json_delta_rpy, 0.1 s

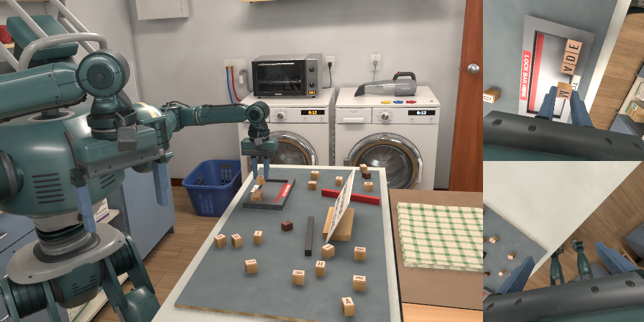R 478 -44 1174, 0 0 -100, 0 -100 0, 110. L 68 592 937, 0 -1 -100, -84 -55 1, 25. Base. Camera 1075 -293 1456, -74 59 -33, 64 76 -7

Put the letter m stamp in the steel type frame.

{"left": {"position": {"x": 3.0, "y": -3.4, "z": -3.5}, "rotation": {"roll": 0.4, "pitch": 0.2, "yaw": 0.0}, "grip": 0.17}}
